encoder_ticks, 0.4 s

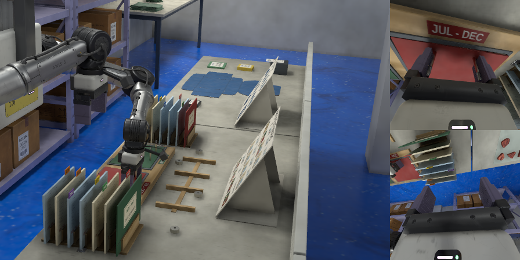R joints 106 60 -82 119 108 -105 62, 419 -280 412, 0 0 -100, 0 -100 0, 94. L joints 66 39 -96 115 67 -78 -101, 400 137 52, -4 -3 -100, 1 -100 3, 85. Torso joints 369. Base. Camera 922 -1574 862, -17 93 -33, 98 20 6
3253,2725,1118,3396,3278,852,2754,94,2803,2496,951,3359,2806,1160,904,85,369,0,0,2048

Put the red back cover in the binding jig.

3253,2724,1119,3394,3277,852,2753,94,2804,2494,944,3361,2775,1154,916,76,369,0,0,2048
